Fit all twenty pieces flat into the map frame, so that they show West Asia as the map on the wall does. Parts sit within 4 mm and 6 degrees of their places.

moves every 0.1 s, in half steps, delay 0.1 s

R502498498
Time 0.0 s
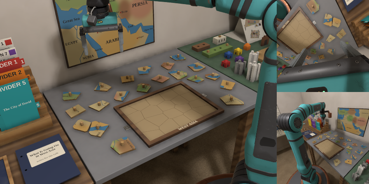C534 R462608477500600500401500488110

E503490
E512465
E523431
E533403
E536392
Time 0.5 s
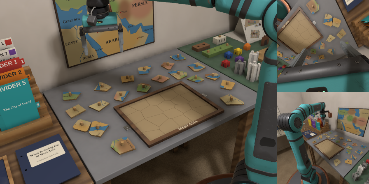C534 R462608477500600500401500488110

E533403
E522433
hold
hold
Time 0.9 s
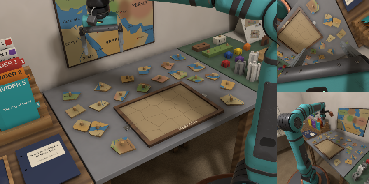C534 R462608477500600500401500488110

hold
hold
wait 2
E500501
E500514
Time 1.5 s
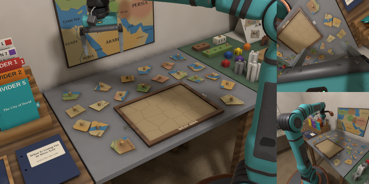C534 R462608477500600500401500488110

E500542
E500574
E500598
E500602
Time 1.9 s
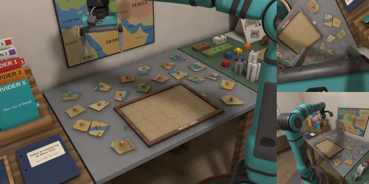C534 R462608477500600500401500488110

E500585
hold
hold
hold
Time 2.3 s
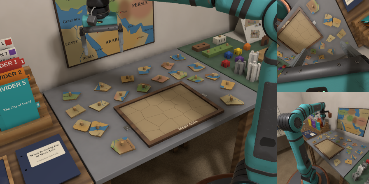C534 R462608477500600500401500488110

hold
hold
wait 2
R518496502500496500460
R539498509500490500460
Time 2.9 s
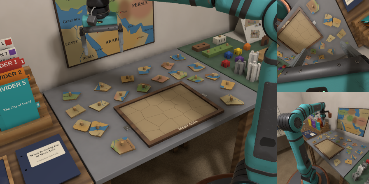C534 R462608477500600500401500488110

R578498522500482500460
R613498532500472500460
R637498541500466500460
R650500543502464500500
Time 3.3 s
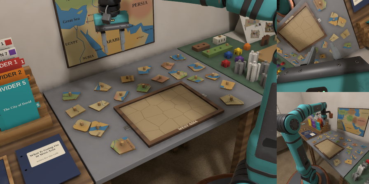C534 R473608480500600500403500478037

R654500544502462500500
R650500543502462501500
R635500539500466500500
R612500533501472498500
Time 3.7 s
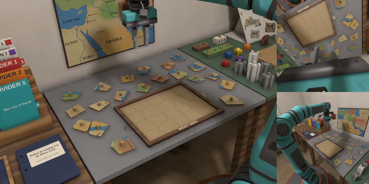C534 R496608487500600500409499458029

R580500523501480498500
R552498514
R527498506
hold
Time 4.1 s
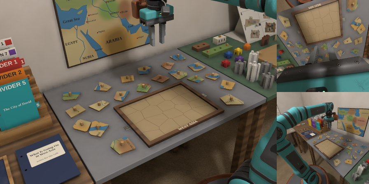C534 R509608491500600500414500449029

hold
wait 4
R502496497
hold
hold
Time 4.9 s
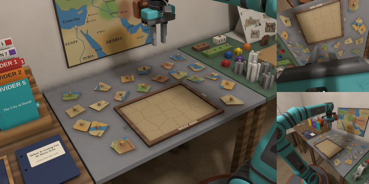C534 R510608491500600500414500449029

E500509
E500532
E500564
E500589
